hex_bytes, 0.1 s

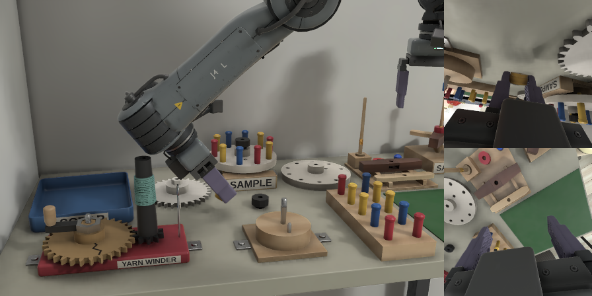R 409 204 928, 0 100 0, 98 0 -18, 94. L 3 343 812, 58 80 19, -32 1 95, 28. Base. Camera 388, 0 31 95, 100 0 0

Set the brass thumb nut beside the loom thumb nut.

8008008008008008000007FF80180080E80D81CFFF800800800
